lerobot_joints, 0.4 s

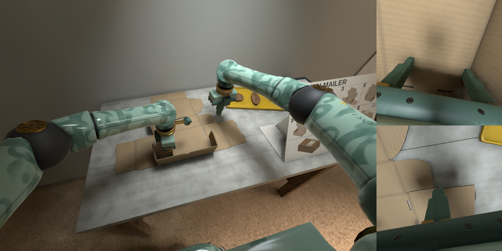R joints 81 30 -80 52 107 -97 47, 623 -287 60, 1 1 -100, 8 -100 -1, 0. L joints 85 -1 -104 63 108 -85 -1, 511 -26 15, 0 0 -100, -100 4 0, 90. Torso joints 300. Base. Head -14 49. Camera 156 -19 553, 64 -16 -75, -24 -97 0
{"right_j1.pos": 81.1, "right_j2.pos": 29.6, "right_j3.pos": -79.9, "right_j4.pos": 52.2, "right_j5.pos": 107.2, "right_j6.pos": -97.1, "right_j7.pos": 47.3, "right_grip.pos": 0, "left_j1.pos": 85.1, "left_j2.pos": -0.5, "left_j3.pos": -104.5, "left_j4.pos": 63.3, "left_j5.pos": 108.3, "left_j6.pos": -84.8, "left_j7.pos": -1.2, "left_grip.pos": 82, "t1.pos": 299.9, "forward.pos": 0.0, "left.pos": 0.0, "turn_left.pos": 0.0, "pan.pos": -14.2, "tilt.pos": 48.6}

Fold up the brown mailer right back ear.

{"right_j1.pos": 78.0, "right_j2.pos": 22.8, "right_j3.pos": -79.1, "right_j4.pos": 36.7, "right_j5.pos": 102.9, "right_j6.pos": -90.5, "right_j7.pos": 40.4, "right_grip.pos": 0, "left_j1.pos": 84.4, "left_j2.pos": -0.8, "left_j3.pos": -104.7, "left_j4.pos": 62.6, "left_j5.pos": 107.6, "left_j6.pos": -84.1, "left_j7.pos": -1.7, "left_grip.pos": 82, "t1.pos": 299.4, "forward.pos": 0.0, "left.pos": -0.1, "turn_left.pos": 0.0, "pan.pos": -14.1, "tilt.pos": 48.6}
